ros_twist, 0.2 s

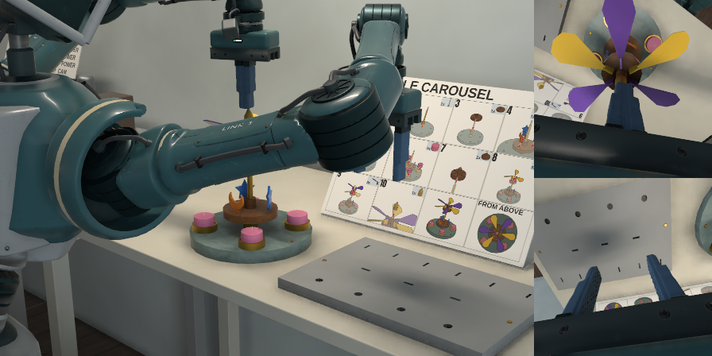R 407 -351 177, 0 0 -100, -10 100 0, 60. L 402 -58 239, 1 -1 -100, -35 94 -1, 0. Base. Camera -450 -1049 496, 64 71 -29, 74 -67 -1

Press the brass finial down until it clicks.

right_twist: {linear: {x: 0.000, y: 0.000, z: 0.000}, angular: {x: 0.00, y: 0.00, z: 0.00}}
right_gripper: {position: 0.060}
left_twist: {linear: {x: 0.001, y: 0.000, z: -0.003}, angular: {x: 0.00, y: 0.00, z: 0.00}}
left_gripper: {position: 0.000}
cmd_vel: {linear: {x: 0.000, y: 0.000}, angular: {z: 0.00}}
